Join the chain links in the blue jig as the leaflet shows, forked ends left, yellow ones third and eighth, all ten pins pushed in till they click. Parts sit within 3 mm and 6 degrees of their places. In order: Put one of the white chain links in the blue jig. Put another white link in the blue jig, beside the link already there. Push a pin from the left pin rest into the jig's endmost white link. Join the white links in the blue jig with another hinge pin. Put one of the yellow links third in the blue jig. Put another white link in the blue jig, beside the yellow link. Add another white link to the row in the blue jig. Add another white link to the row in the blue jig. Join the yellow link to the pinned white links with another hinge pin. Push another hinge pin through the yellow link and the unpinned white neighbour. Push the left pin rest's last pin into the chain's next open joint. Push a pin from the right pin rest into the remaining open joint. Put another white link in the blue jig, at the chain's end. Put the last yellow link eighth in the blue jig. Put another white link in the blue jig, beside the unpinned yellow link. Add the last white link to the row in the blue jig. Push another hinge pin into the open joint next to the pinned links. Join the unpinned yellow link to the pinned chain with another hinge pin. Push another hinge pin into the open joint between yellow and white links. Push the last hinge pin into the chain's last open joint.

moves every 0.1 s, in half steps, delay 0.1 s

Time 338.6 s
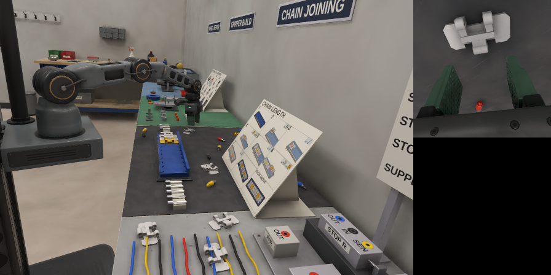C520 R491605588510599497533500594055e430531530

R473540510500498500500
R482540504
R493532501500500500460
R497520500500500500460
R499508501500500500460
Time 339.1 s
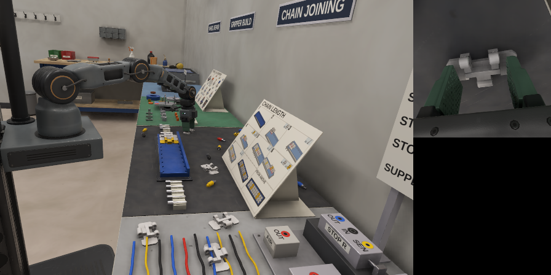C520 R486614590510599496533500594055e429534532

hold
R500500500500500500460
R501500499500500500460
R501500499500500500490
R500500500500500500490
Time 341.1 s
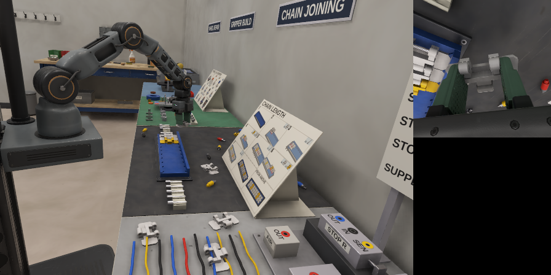C520 R478596555506600494574499567042e424494513

R476502380499550501500
R476504380499550501500
R476508380497548500500
R477512390497544500500
R484524419497534500500
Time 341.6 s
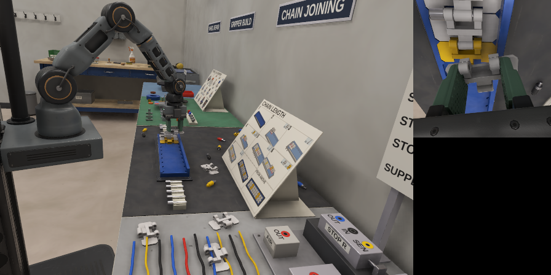C520 R472597526503600491595500533042e422484499

R493534453499520499500
R497526480
R497508494500502500500
hold
hold
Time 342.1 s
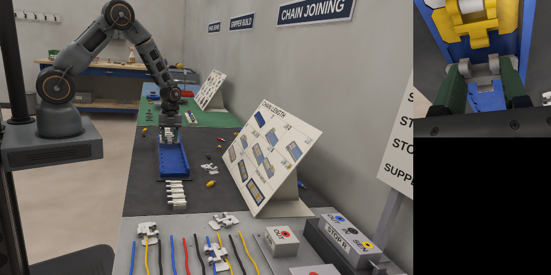C520 R469602517502599490598500520042e424484497

R504510501
R506520503499500501500
R507520501
R508512503
R503508508
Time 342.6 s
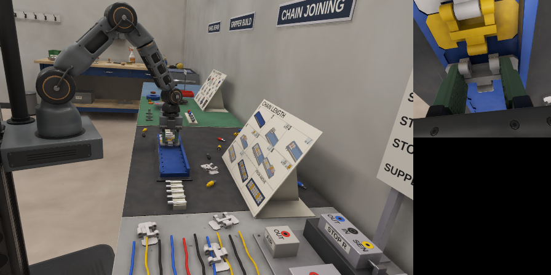C520 R471606518501599489598501520042e427487499

R500508514
R501510516
R500508514
R500508514
R501508513
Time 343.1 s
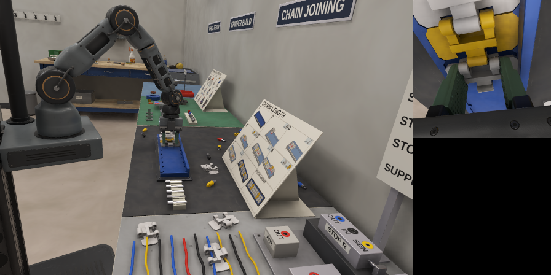C520 R470607520502599489598501520042e427488501

R501510510
hold
hold
R504502504501500499511
hold
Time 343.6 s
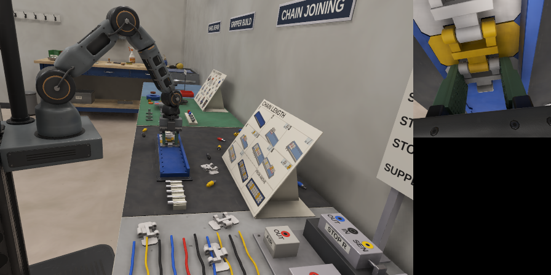C520 R470608521502599489598501519042e427489501

hold
hold
hold
hold
R500488500
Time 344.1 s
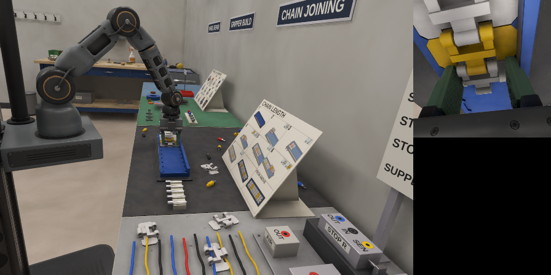C520 R470608522502599490598500520053e427489502

R500466500
R511454483500512500503
R534456458503532497500
R555468433506548497500
R566480422506558497500
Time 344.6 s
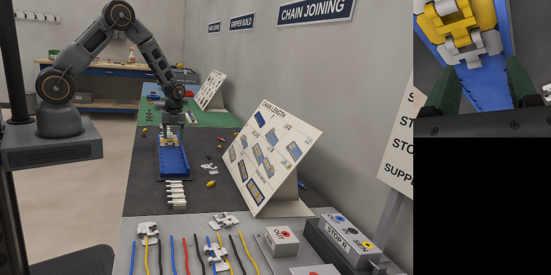C520 R477599514501600492600499499056e426484494

R569490419507564496500
R569498416506566497500
R568502415506564497500
R569506416506564497500
R568510418504562499500
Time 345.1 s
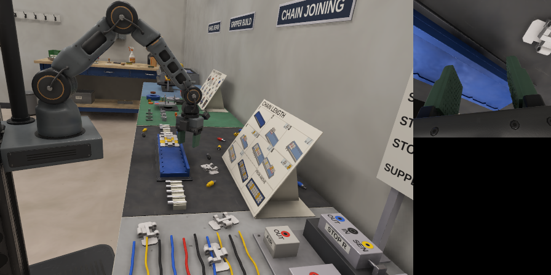C520 R495598491500600497582498443056e434489482

R569514419504562499500
R557520435504550499500
R537528455503534500500
R520526477500518500500
R507514493
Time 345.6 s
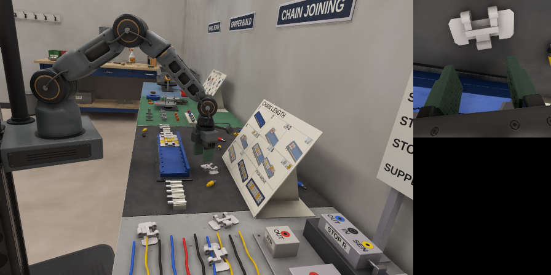C520 R507604476499600500553500415056e443498474

hold
hold
hold
R513508510
R525518517
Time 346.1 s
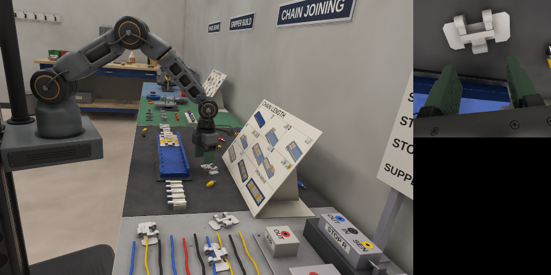C520 R508604477500600500553500415056e444499475

R533530521
R531538520
R520538514
R508534506501500499460
R501520501501500499460
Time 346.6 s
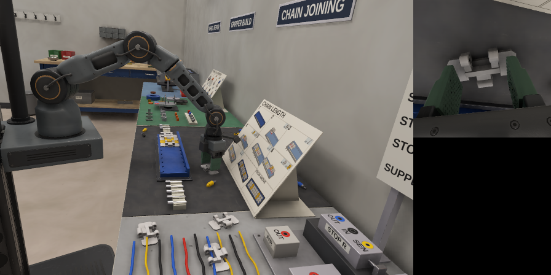C520 R514614481500600500553500415056e450509477

R500508500500500500460
hold
R500500500500500500460
R500500500500500500460
R500500500500500500490
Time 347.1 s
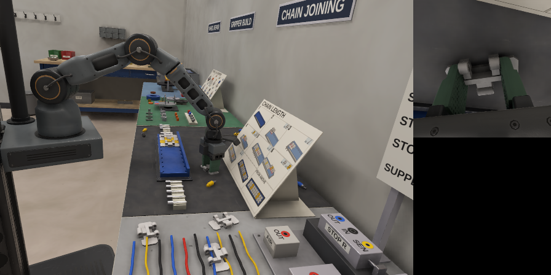C520 R515615481500600500553500415041e450509477

R500500500500500500490
R500500500500500500490
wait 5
R500474500
R497448500500498500500
R482428510500486500500
R463428523500470500500
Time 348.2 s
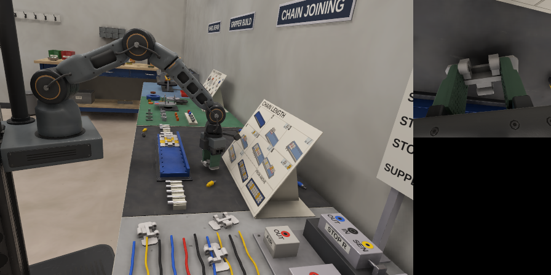C520 R513605481500600500557500418041e446503477

R441446537500454500500
R424472548500440500500
R417488552499434501500
R415494554500432503500
R415498554500432503500
